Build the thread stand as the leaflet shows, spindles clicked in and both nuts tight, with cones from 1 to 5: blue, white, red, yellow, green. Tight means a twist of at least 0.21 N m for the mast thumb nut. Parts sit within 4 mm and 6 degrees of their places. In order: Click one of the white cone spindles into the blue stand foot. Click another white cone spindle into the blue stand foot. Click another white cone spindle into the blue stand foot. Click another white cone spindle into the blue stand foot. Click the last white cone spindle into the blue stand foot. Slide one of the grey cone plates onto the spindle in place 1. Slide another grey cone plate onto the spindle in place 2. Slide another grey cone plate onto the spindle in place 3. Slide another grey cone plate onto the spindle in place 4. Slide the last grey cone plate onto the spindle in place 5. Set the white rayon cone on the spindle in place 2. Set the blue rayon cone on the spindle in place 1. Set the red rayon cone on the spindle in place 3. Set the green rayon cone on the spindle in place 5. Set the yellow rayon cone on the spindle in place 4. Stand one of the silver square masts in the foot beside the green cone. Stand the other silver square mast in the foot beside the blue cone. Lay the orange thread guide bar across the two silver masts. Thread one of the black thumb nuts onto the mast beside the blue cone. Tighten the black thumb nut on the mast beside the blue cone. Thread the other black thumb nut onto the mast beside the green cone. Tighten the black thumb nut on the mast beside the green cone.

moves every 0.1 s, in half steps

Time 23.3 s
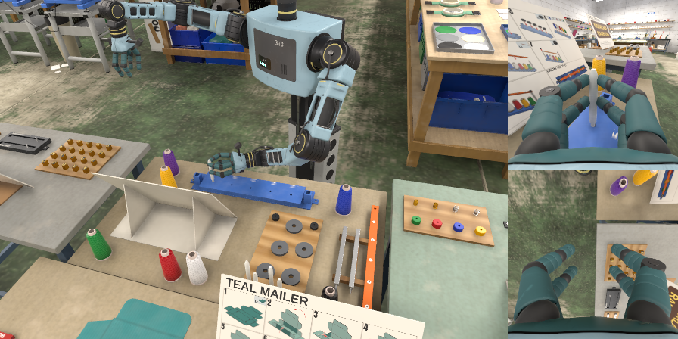C540 R369641577500600500471500404049t519467631i519533631m481533631r481467631e420606631 L443718516401501483483501599006t519511630i519489631m481489631r481511631e534670476

hold
hold
hold
L502500501
L500502500
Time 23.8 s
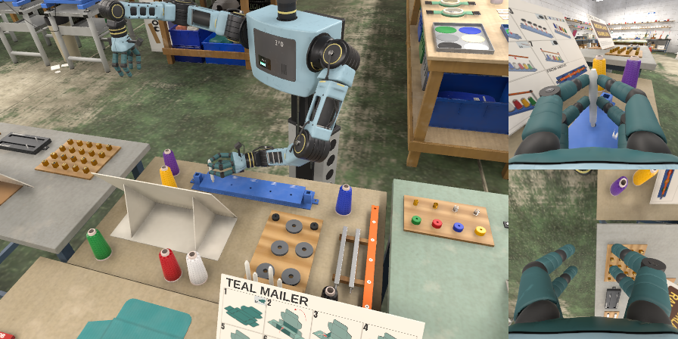C540 R369641577500600500471500404049t519467631i519533631m481533631r481467631e420606631 L444718516401501483483501599006t519511630i519489631m481489631r481511631e534670476

hold
L502502501
L504502501
hold
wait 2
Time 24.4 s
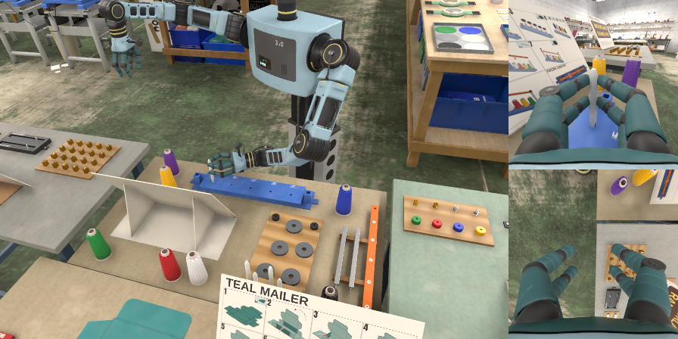C540 R369641577500600500471500404049t519467631i519533631m481533631r481467631e420606631 L443718516401501483483501599006t519511630i519489631m481489631r481511630e534670477

L501502502
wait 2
L500502500
L501502498
hold
L502506499
L502510499
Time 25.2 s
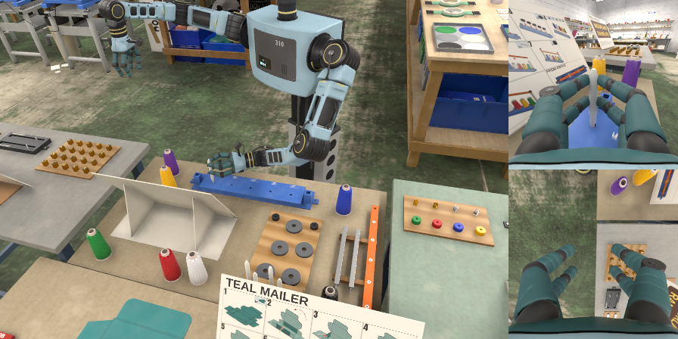C540 R369641578500600500471500404049t519467631i519533631m481533631r481467631e420606631 L443718516401501483483501599006t519511630i519489631m481489631r481511630e533670477

L504514499
L502498499
Lt500477487i500535476m500535476
hold
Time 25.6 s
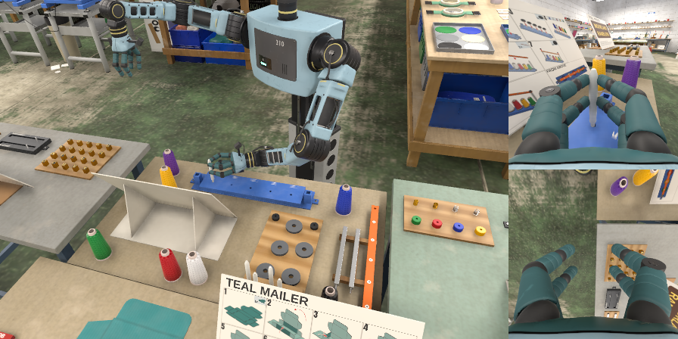C540 R369641578500600500471500404049t519467631i519533631m481533631r481467631e420606631 L443718516401501483483501599006t519511630i519489631m481489631r481511630e534670477

hold
hold
hold
L502500499
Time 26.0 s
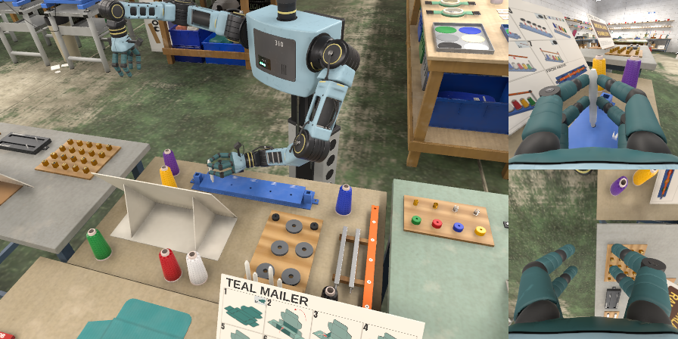C540 R369641578500600500471500404049t519467631i519533631m481533631r481467631e420607631 L443718516401501483483501599006t519511630i519489631m481489631r481511630e534671477

L502502499
hold
L504502499
hold
L506502500
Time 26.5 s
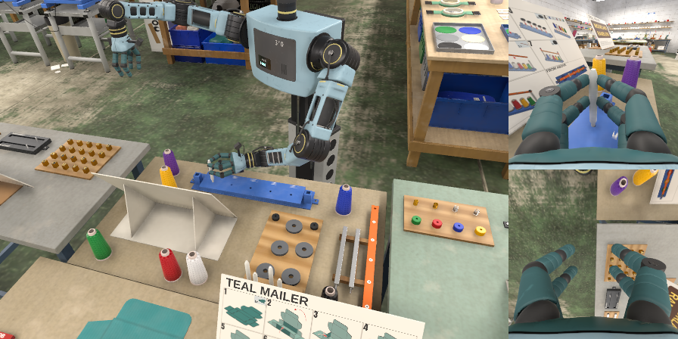C540 R369641578500600500471500404049t519467631i519533631m481533631r481467631e420606631 L443718516401501484484501599006t519511630i519489631m481489631r481511630e534671477

hold
L503500503
hold
L501498502
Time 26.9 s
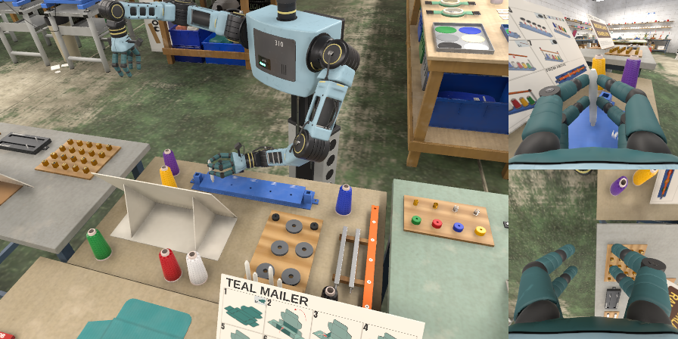C540 R369641577500600500471500404049t519467631i519533631m481533631r481467631e420606631 L443718517401501483483501599006t519511630i519489631m481489631r481511630e534671477

L499498502
L498498499
hold
L501500496
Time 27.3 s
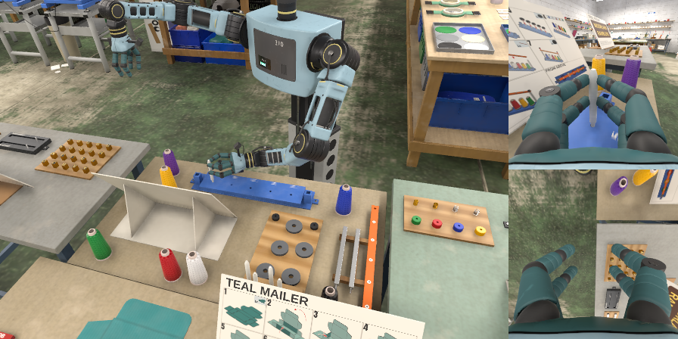C540 R369641577500600500471500404049t519467631i519533631m481533631r481467631e420606631 L443718517401501483483501599006t519511630i519489631m481489631r481511630e534671477

hold
L503504497
L504508499
L504512499
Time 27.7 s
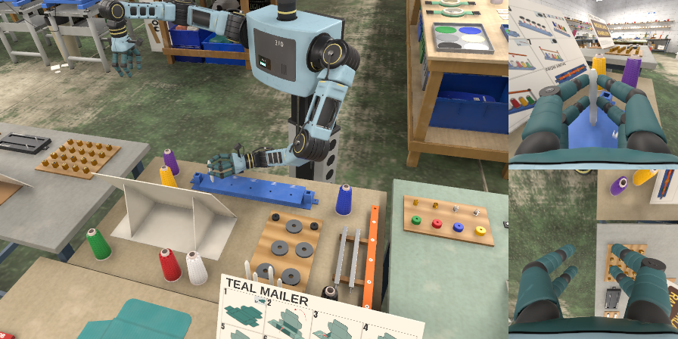C540 R369641577500600500471500404049t519467631i519533631m481533631r481467631e420606631 L443719516401501484484501599006t519511630i519489631m481489631r481511630e534671477

L504512499
L504512501
L504510501
hold
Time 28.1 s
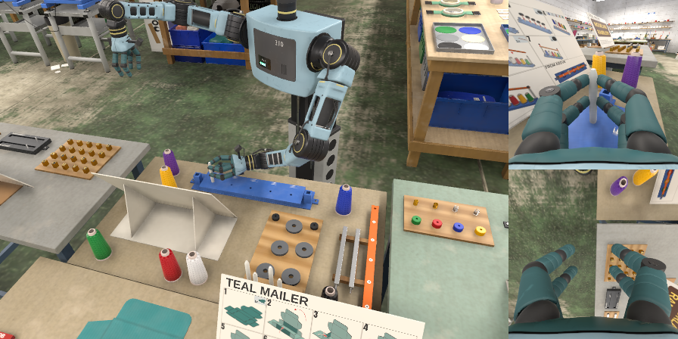C540 R369640577500600500471500404049t519467631i519533631m481533631r481467631e420606631 L443721516401501483483501599006t519511630i519489631m481489631r481511630e533671479

hold
L502504501
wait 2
L504506501
L504510499
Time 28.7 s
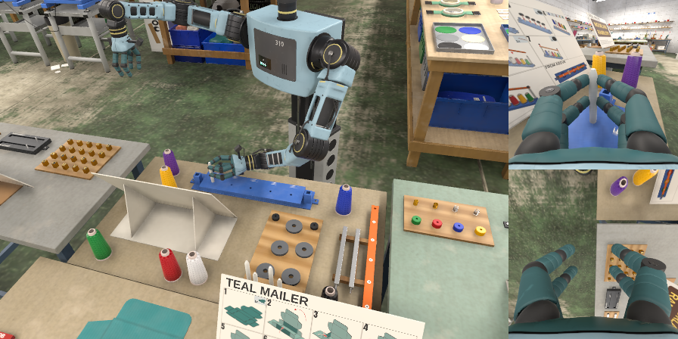C540 R369641577500600500471500404049t519467631i519533631m481533631r481467631e420606631 L443721516401501483483501599006t519511630i519489631m481489631r481511630e533672479

L502514499
L502518499
L502520499
L502524499
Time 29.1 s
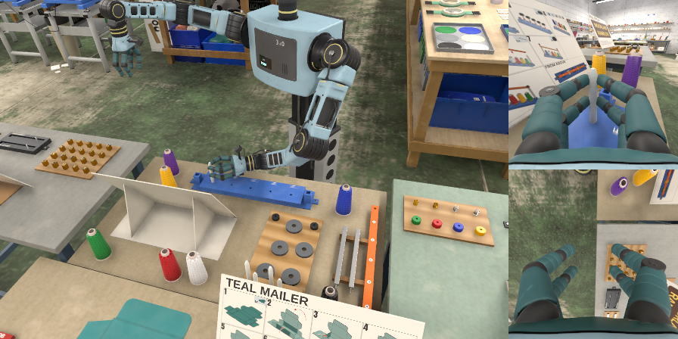C540 R370640578500600500471500404049t519467631i519533631m481533631r481467631e420606631 L443721516401500483483501599006t519511630i519489631m481489631r481511630e533672480

L501500498501500498500
hold
L501500498
hold
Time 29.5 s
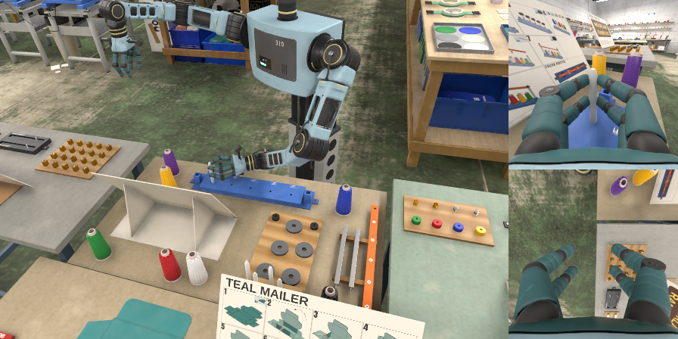C540 R369641578500600500471500404049t519467631i519533631m481533631r481467631e420607631 L443721516401500483483501599006t519511630i519489631m481489631r481511630e533672479

hold
hold
L502500499
hold
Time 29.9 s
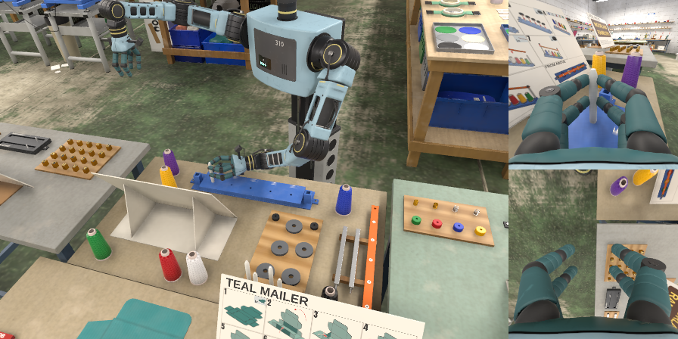C540 R369640578500600500471500404049t519467631i519533631m481533631r481467631e420606631 L443721516401500483483501599006t519511630i519489631m481489631r481511630e533672479

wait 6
Lt500479489i500533479m500532479r500469481
L502502501t500490496i500516493m500516493r500485493
Lt500501500i500499500m500499500r500501500
L504502499t500503500i500497500m500497500r500503500
L514500502t500504500i500496500m500496500r500504500
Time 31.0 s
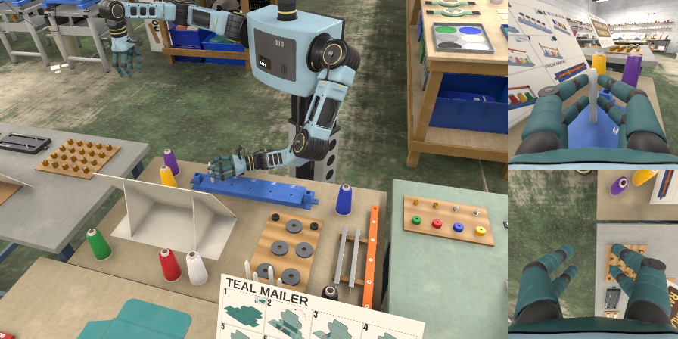C540 R369640577500600500471500404049t519467631i519533631m481533631r481467631e420606631 L443721516401500483483501599010t519513631i519486632m481487632r481513631e534672479

L527496501t500509500i500490499m500490499r500509500
L544490497502498501500t500509500i500492499r500509500
L556484486t500505500i500495499m500495499r500505500
L560478462501496502500i500499500m500499500
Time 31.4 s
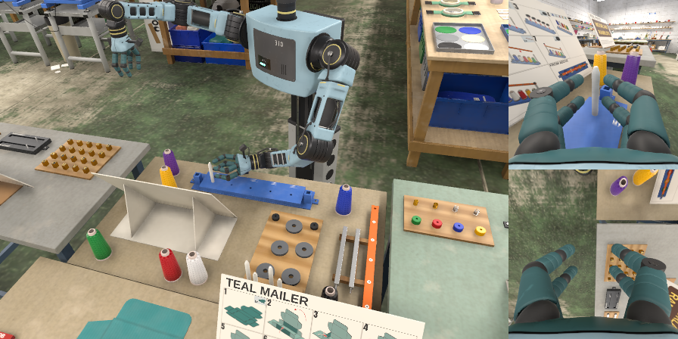C540 R369641577500600500471500404049t519467631i519533631m481533631r481467631e420606631 L449720516402501483483500598027t519522631i519479631m481478631r481522631e537672476

L557474435
L554474409499492502500
L550478391499490502500
L550480383499486502500e546460438
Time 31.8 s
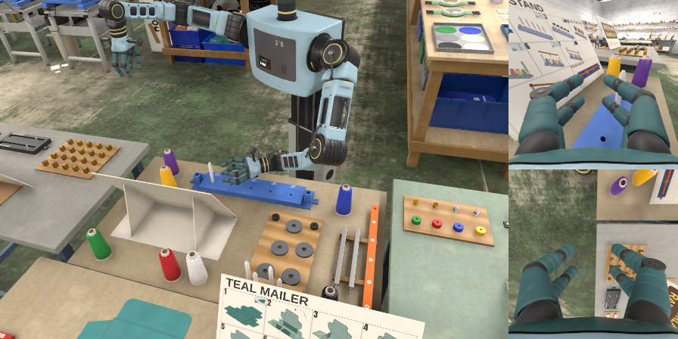C540 R369641577500600500471500404049t519467631i519533631m481533631r481467631e420606631 L459716502402501479479500598026t519521631i519479631m481479631r481522631e546667465

L551482381499486502500
L555486382499484502500
L555488382499482502500
L557490383499480502500
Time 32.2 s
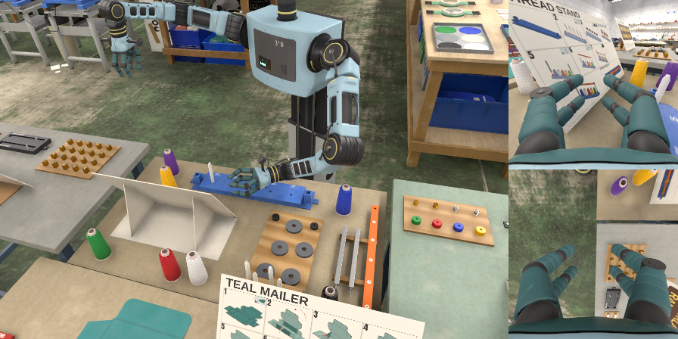C540 R369641577500600500471500404049t519467631i519533631m481533631r481467631e420607631 L468714482404501471471500596026t519521630i519479631m481479631r481522631e555660456

L558492385499480502500
L560496386499478502500e542466476
L562498386499478502500
L562500386499476502500
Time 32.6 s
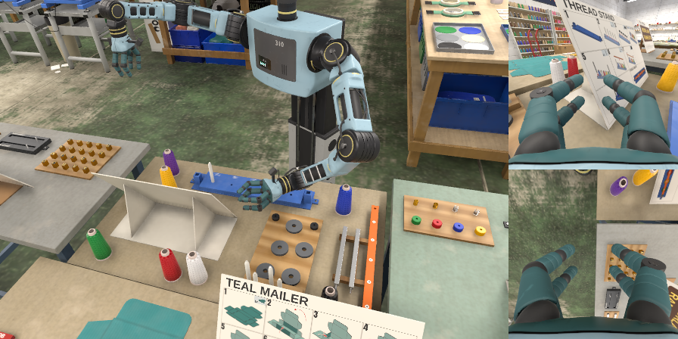C540 R369640577500600500471500404049t519467631i519533631m481533631r481467631e420607631 L478713462409500459459500591026t519521630i519479631m481479631r481522631e563653451

L562502386500476500500
L561504388500474500500
L563506389500474500500
L565510389499474502500e522484496
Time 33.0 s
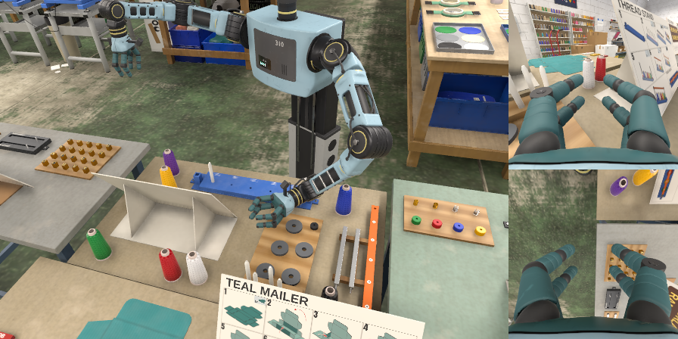C540 R369641577500600500471500404049t519467631i519533631m481533631r481467631e420607631 L488713442415500447447499585026t519521630i519479631m481479631r481522631e570649450

L565512389500474500500e516486496
L565514391500474500500e511490497
L563514391500474500500
L559516396500476500500
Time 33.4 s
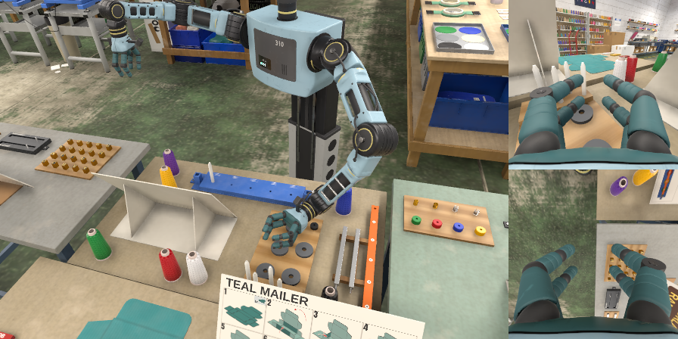C540 R369641577500600500471500404049t519467631i519533631m481533631r481467631e420606631 L499716422424500435435499576026t519521630i519479631m481479631r481522631e573647449

L551518404500478500500
L532520422500482500500
L513518437500486500500
L497514458
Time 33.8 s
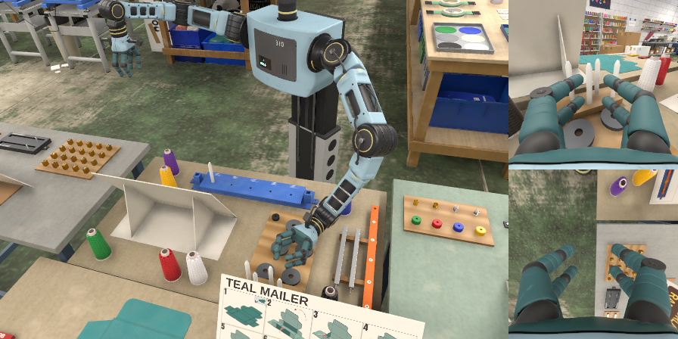C540 R369640577500600500471500404049t519467631i519533631m481533631r481467631e420607631 L506719407431499427427499569026t519521630i519479631m481479631r481522631e572648450

L490510475
L491506489
hold
L500500500
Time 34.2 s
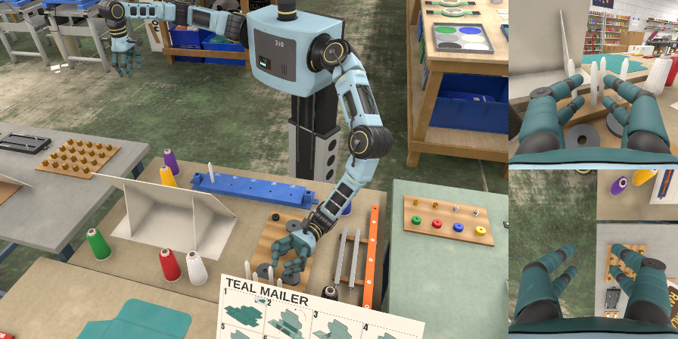C540 R369640577500600500471500404049t519467631i519533631m481533631r481467631e420607631 L504721403433500426426499567026t519521630i519479631m481479631r481522631e570650450

hold
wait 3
L499500502
hold
hold
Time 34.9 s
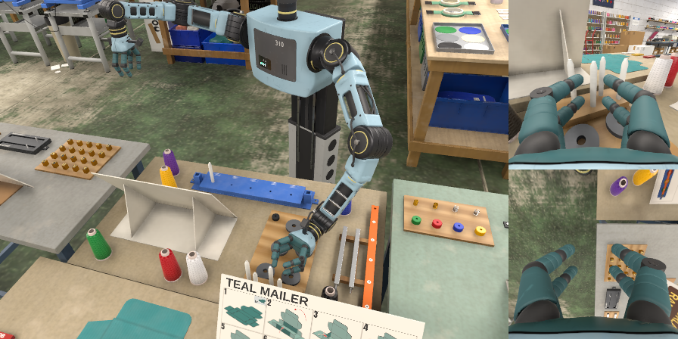C540 R369640577500600500471500404049t519467631i519533631m481533631r481467631e420607631 L504721403433500426426499567026t519521630i519479631m481479631r481522631e570650450

hold
L494498492
L484498483
L474496472
L469498469
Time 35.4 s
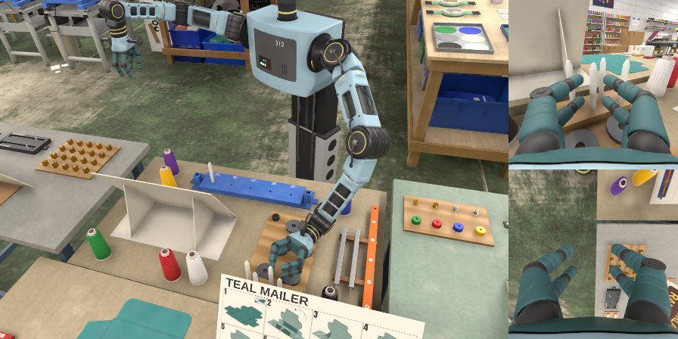C540 R369640577500600500471500404049t519467631i519533631m481533631r481467631e420607631 L501721401432500426426499568026t519521630i519479631m481479631r481522631e568651450

L473498470
L479498478t500496500i500505500m500505500r500495500
L491498487501500498500
Li500505500m500505500
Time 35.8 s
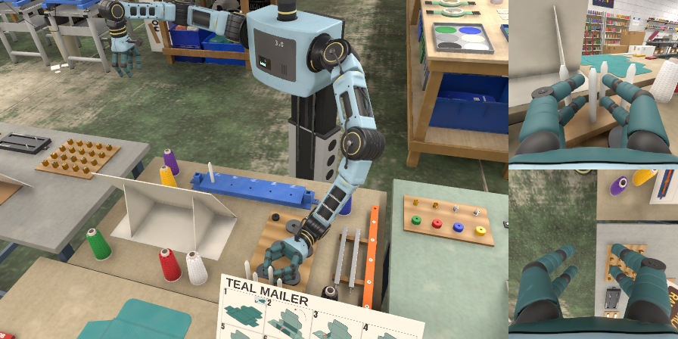C540 R369641577500600500471500404049t519467631i519533631m481533631r481467631e420607631 L497720396433500426426500567021t519519631i519482631m481482631r481519631e565651450

Lt500496500i500505500m500505500r500495500
Li500505500m500505500r500495500
Lt500496500i500505500m500505500
Lt500496500i500505500m500505500r500495500
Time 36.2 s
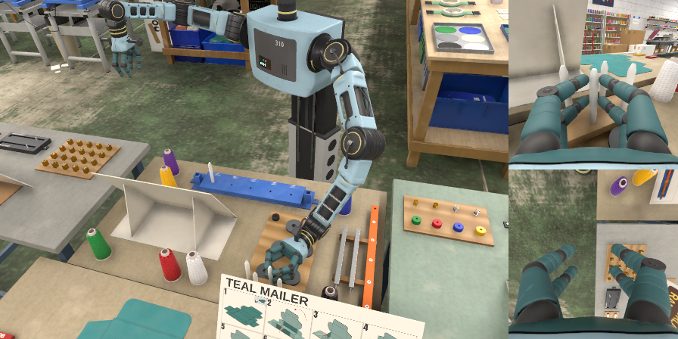C540 R369640577500600500471500404049t519467631i519533631m481533631r481467631e420607631 L497720396432500426426500568012t519515631i519487631m481487631r481514631e565651450

Li500505500m500500499r500501500
Lt500493497i500513494m500513494r500487494
Lt500485492i500526485m500527485r500473485
Lt500477487i500535476m500535477r500464477
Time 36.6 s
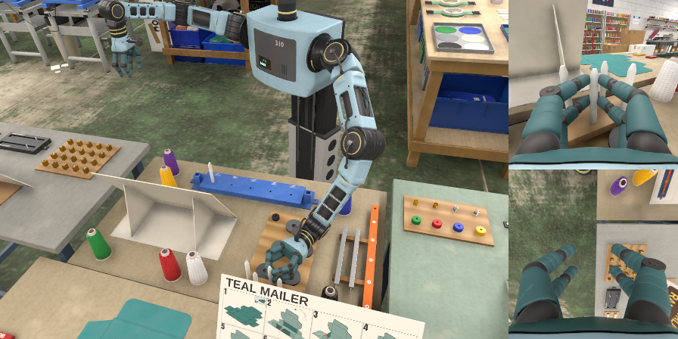C540 R369640577500600500471500404049t519467631i519533631m481533631r481467631e420607631 L497720396432500426426500568007t519513630i519490631m481489630r481512630e565651450

Lt500478488i500533477r500466478
L500498500m500533478
L502488501
L502474501
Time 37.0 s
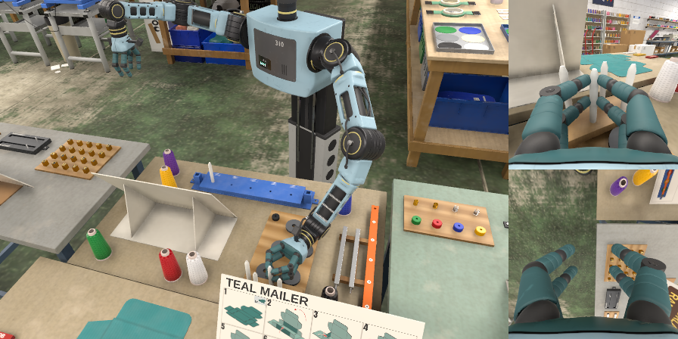C540 R369641577500600500471500404049t519467631i519533631m481533631r481467631e420607631 L497720396432501426426500568006t519512629i519490631m481489630r481512630e565651450

L503456503
L502444509499502502500
L500442525498504501500e529458483
L492448545498508501500
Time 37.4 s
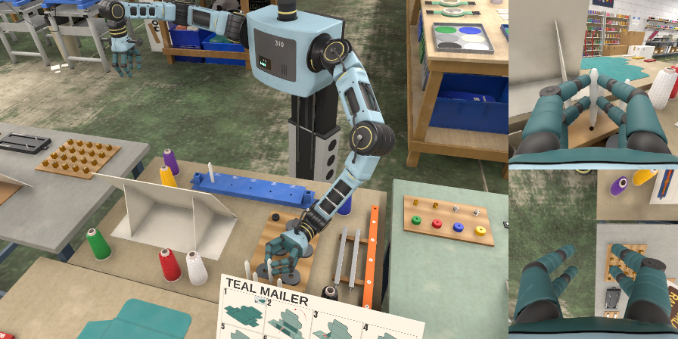C540 R369640577500600500471500404049t519467631i519533631m481533631r481467631e420607631 L497712398432500427427500568006t519512629i519490631m481489630r481512630e571645447

L478464573500512500500
L466480594500516500500
L458492611499518502500
L455500620498520501500
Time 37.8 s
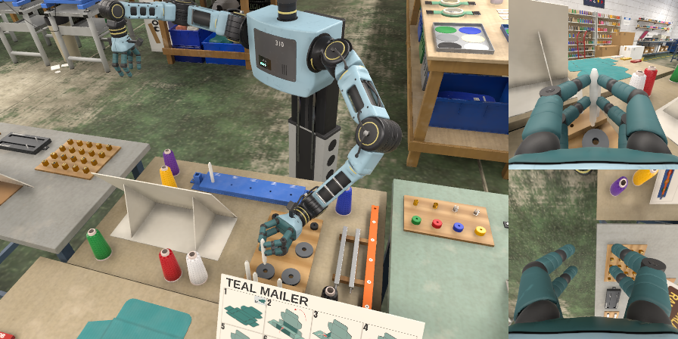C540 R369640577500600500471500404049t519467631i519533631m481533631r481467631e420607631 L492707412427501432432500573006t519512629i519490631m481489630r481512630e573642446

L454502624498520501500
L456504625498522499500e474524505
L456504625499522502500e469524506
L458504625499522502500e467526508
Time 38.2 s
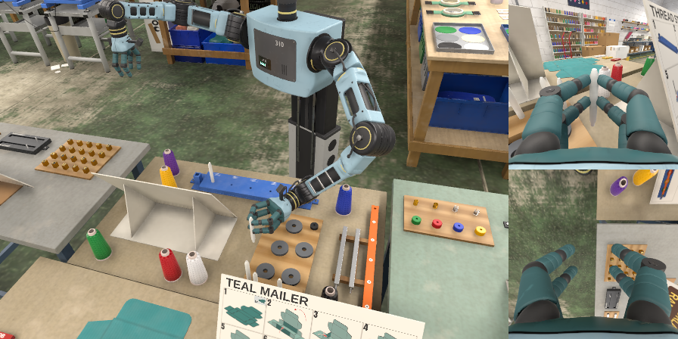C540 R369641577500600500471500404049t519467631i519533631m481533631r481467631e420607631 L484708434419500441441501581006t519512629i519490631m481489630r481512630e570646447

L458504625499522502500e466530511
L460504626500524500500e465530513
L462504626500526500500
L464504625500526500500
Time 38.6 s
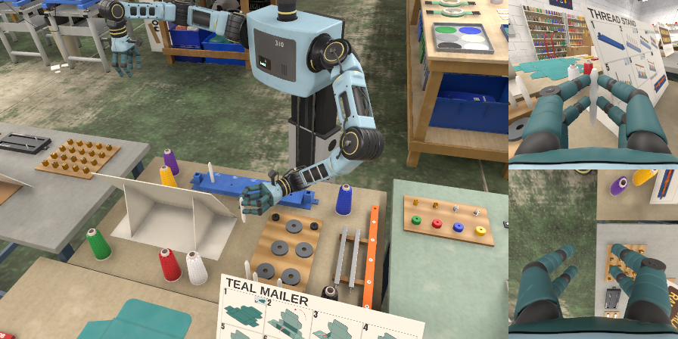C540 R369640577500600500471500404049t519467631i519533631m481533631r481467631e420607631 L476708456412500452452500588006t519512629i519490631m481489630r481512630e564651450

L466504626500526500500
L468504626500528500500
L468502626500530500500e459526520
L470502627500532500500e457524522
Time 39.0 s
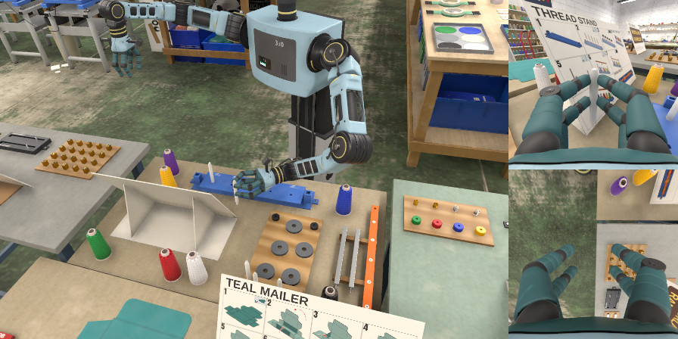C540 R369641577500600500471500404049t519467631i519533631m481533631r481467631e420607631 L470709478406500467467500594006t519512629i519490631m481489630r481512630e558657454

L472502625500534500500e454522523
L475502624500534500500e458522524
L479504615500532500500e460522524
L483508601500530500500e463520523
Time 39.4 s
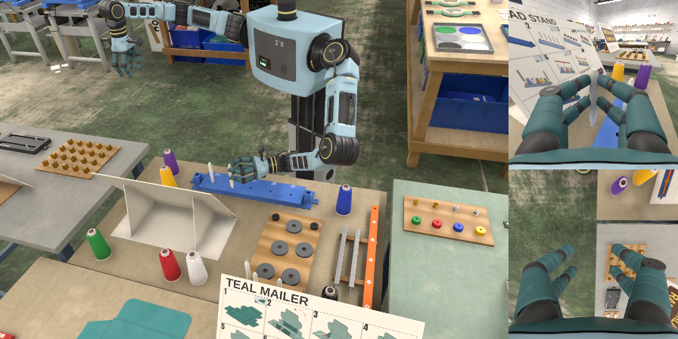C540 R369641577500600500471500404049t519467631i519533631m481533631r481467631e420606631 L465710500401500485485500599006t519512629i519490631m481489630r481512630e550661458

L489518572500522500500t500480489i500533476
L494524544500514500500
L499526520500508500500
L502522509
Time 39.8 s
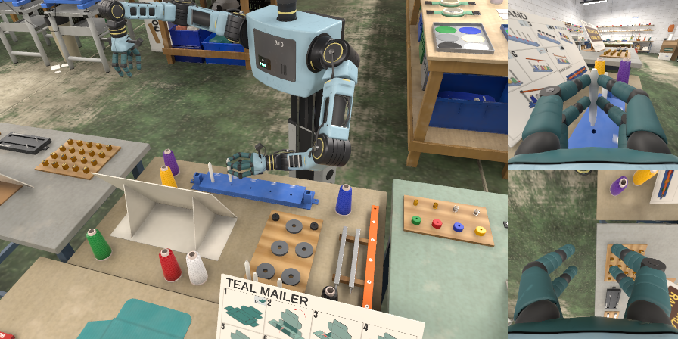C540 R369641577500600500471500404049t519467631i519533631m481533631r481467631e420607631 L463713510400499495495501600006t519512629i519490630m481489630r481512630e546664462

L501514502
hold
hold
hold
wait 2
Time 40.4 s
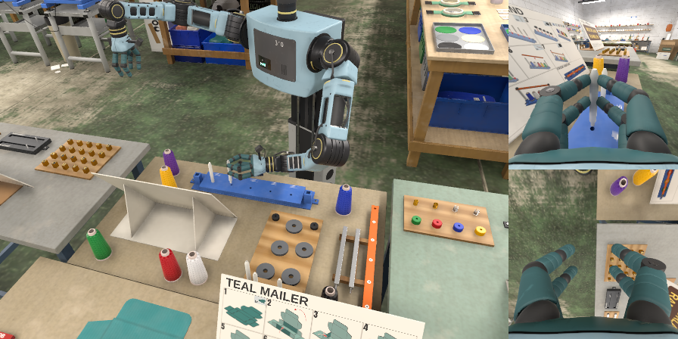C540 R369641577500600500471500404049t519467631i519533631m481533631r481467631e420607631 L463715511400500496496501600006t519512629i519490630m481489630r481512630e546665463

L505498497
hold
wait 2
L502500499
L502502499502500499500
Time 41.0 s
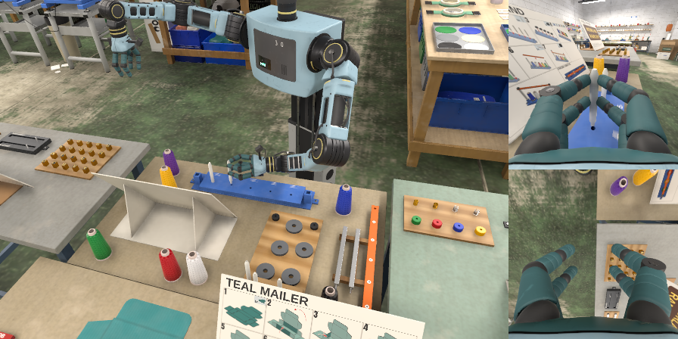C540 R369641577500600500471500404049t519467631i519533631m481533631r481467631e420607631 L463715510400500496496501600006t519512629i519490630m481489630r481512630e546665462

hold
L502502499505500497500
L501504498
L501508498503500497500
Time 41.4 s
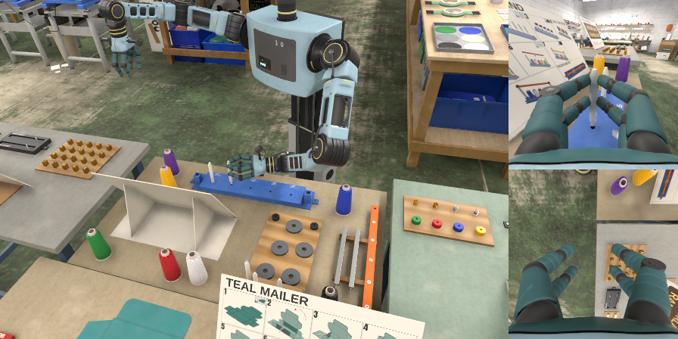C540 R369641577500600500471500404049t519467631i519533631m481533631r481467631e420607631 L463716510400501496496498600006t519512629i519490630m481489630r481512630e546665462

L502510499
L502512499
L502512499
L502512501
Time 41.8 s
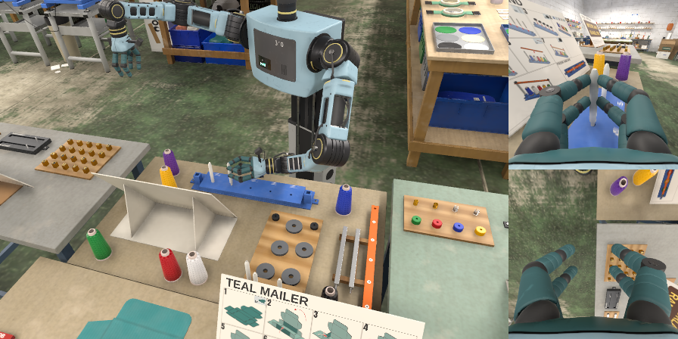C540 R369641577500600500471500404049t519467631i519533631m481533631r481467631e420607631 L463718510400502496496498600006t519512629i519490630m481490630r481512630e546665463

L504512501
L502494501
L502490499
hold
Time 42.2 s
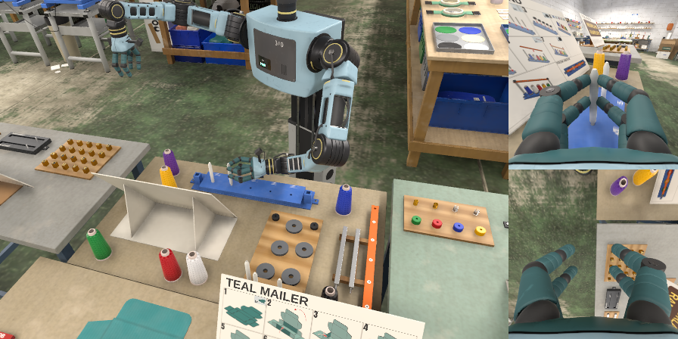C540 R369641577500600500471500404049t519467631i519533631m481533631r481467631e420607631 L462718510400502496496498600006t519512629i519490630m481490630r481512630e546665463

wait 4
L504498499
hold
Lt499480491i500534476
L504500501
